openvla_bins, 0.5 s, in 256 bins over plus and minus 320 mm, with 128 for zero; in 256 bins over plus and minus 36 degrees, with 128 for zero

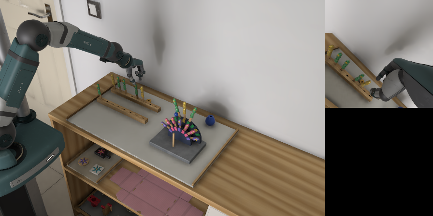R -112 -125 1623, 11 78 61, 60 -55 59, 14, tips 15 26 124, 15 67 126, 7 43 75. Base. Camera 1075, 0 -79 -62

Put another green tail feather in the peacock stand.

99 116 160 145 115 144 43 128 128 128 128 128 128 128 128 128 128 128 128
